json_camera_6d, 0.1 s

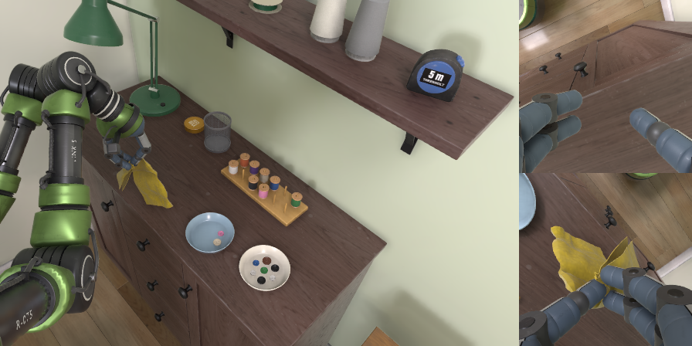R -288 -28 867, -9 64 76, -99 6 -16, 0, tips 0 -8 145, 12 5 147, -12 4 147. L -498 -94 1040, -1 64 76, -28 -74 61, 39, tips 0 29 145, 12 -27 147, -12 -27 147. Camera 823, 8 -69 -72
{"right": {"position": [-0.288, -0.028, 0.867], "rotation": [0.147, 0.764, -0.628, -0.985, 0.057, -0.162], "gripper": 0.000, "thumb": [0.000, -0.008, 0.145], "index": [0.012, 0.005, 0.147], "middle": [-0.012, 0.004, 0.147]}, "left": {"position": [-0.498, -0.094, 1.040], "rotation": [-0.959, 0.208, -0.193, -0.283, -0.736, 0.615], "gripper": 0.039, "thumb": [0.000, 0.029, 0.145], "index": [0.012, -0.027, 0.147], "middle": [-0.012, -0.027, 0.147]}}

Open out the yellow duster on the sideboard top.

{"right": {"position": [-0.288, -0.028, 0.867], "rotation": [0.148, 0.764, -0.628, -0.985, 0.057, -0.162], "gripper": 0.000, "thumb": [0.000, 0.002, 0.141], "index": [0.012, -0.003, 0.143], "middle": [-0.012, -0.003, 0.143]}, "left": {"position": [-0.498, -0.094, 1.039], "rotation": [-0.959, 0.207, -0.193, -0.283, -0.737, 0.614], "gripper": 0.040, "thumb": [0.000, 0.029, 0.146], "index": [0.012, -0.028, 0.147], "middle": [-0.012, -0.028, 0.147]}}
